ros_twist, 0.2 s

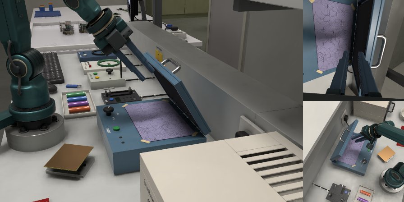R 265 123 940, 45 45 -77, 55 55 63, 18. Camera 636 -537 1181, -44 81 -39, 88 47 0

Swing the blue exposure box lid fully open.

twist: {linear: {x: 0.057, y: 0.060, z: -0.012}, angular: {x: 0.07, y: -0.05, z: 0.00}}
gripper: {position: 0.018}
